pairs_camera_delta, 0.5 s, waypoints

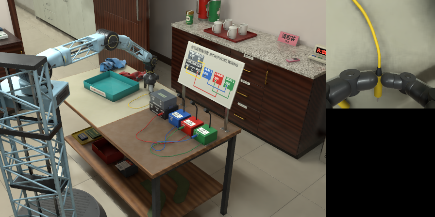R -93 -109 2686, 0 84 54, -13 -54 83, 3, tips 0 -16 157, 30 111 168, 0 10 159, -30 110 168. Base. Camera 1280, 0 -86 -51

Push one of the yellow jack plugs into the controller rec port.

position x=-21 y=-9 z=-91 rotation rx=+0.7 ry=-4.8 rz=-2.5 grip=-3 thumb thumb_x=+0 thumb_y=+15 thumb_z=-9 index index_x=+0 index_y=-13 index_z=+8 middle middle_x=+0 middle_y=-23 middle_z=-15 ring ring_x=+0 ring_y=-14 ring_z=+8 | base forward=+0 left=+0 turn_left=+0.0
